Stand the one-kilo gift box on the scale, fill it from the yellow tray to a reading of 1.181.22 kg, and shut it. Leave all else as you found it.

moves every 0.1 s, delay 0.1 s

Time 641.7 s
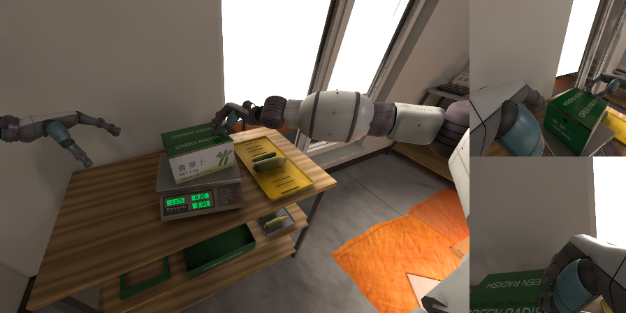C539 R481597409428569498477479595013t522541653i530575655m506574653e627553331 L398583363569573500489510401119t521514652i530370653m506369654e366612245 E476539

Rm499503502
hold
Rm499504502
Rm499504502
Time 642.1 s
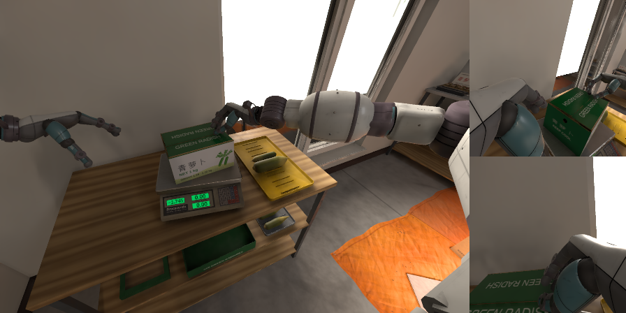C539 R481597409428569498477479595014t522541653i530575655m506574654e627553331 L398583363569573500489510401119t521514652i530370653m506369654e366611246 E476539

hold
hold
hold
Rm500504503
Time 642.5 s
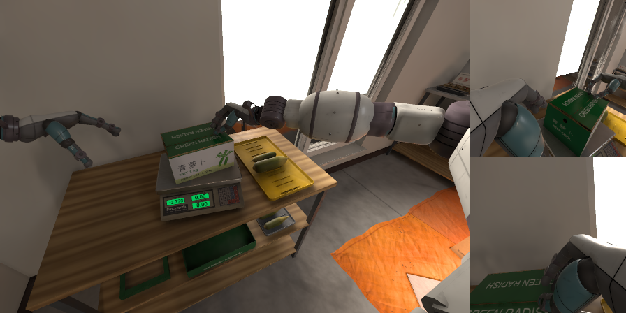C539 R481597409428569498477479595014t522541653i530575655m505574654e627553331 L398583363569573500489510401119t521514652i530370653m506369654e366611245 E476539

Rm500505503
hold
hold
hold
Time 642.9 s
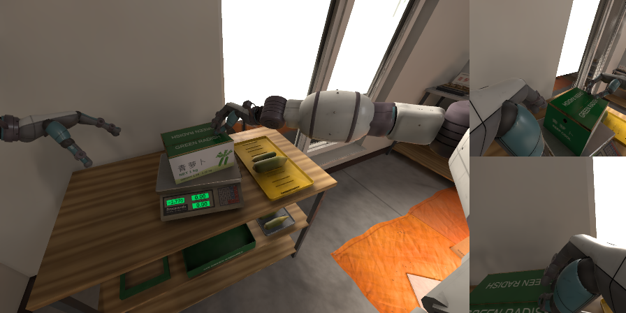C539 R481597409428569498477479595014t522541653i530575655m506575655e627553331 L398583363569573500489510401119t521514652i530370653m506369654e366611245 E476539

hold
hold
hold
R499503501m500504501
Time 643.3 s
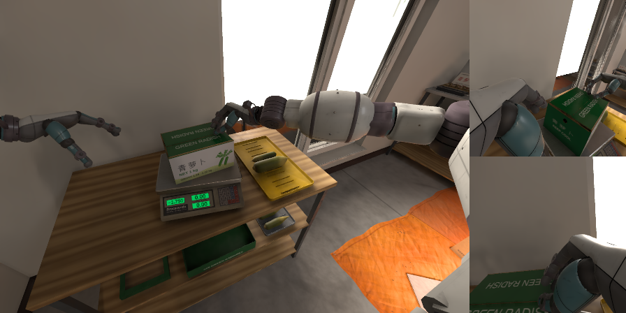C539 R481597409428569498477479595014t522541653i530575655m506575655e627553331 L398583363569573500489510401119t521514652i530370653m506369654e366611245 E476539

R499504501
R499505502
R499506502
hold
